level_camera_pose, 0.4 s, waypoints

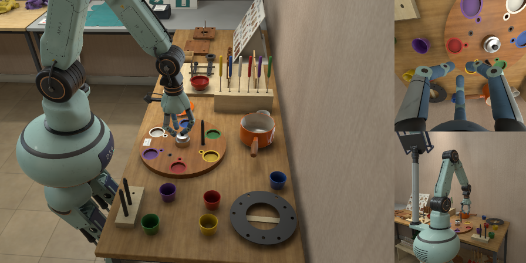R -85 705 910, 2 100 0, 65 -2 76, 25, tips 0 -21 146, 18 10 146, -18 10 146. Base. Camera 882, -2 62 79, 100 3 0
R479676478502600500565498576025t500500500i500500500m500500500 B500500500

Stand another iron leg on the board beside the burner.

R458677453501600500572499570025t500499500i501500500m499501500
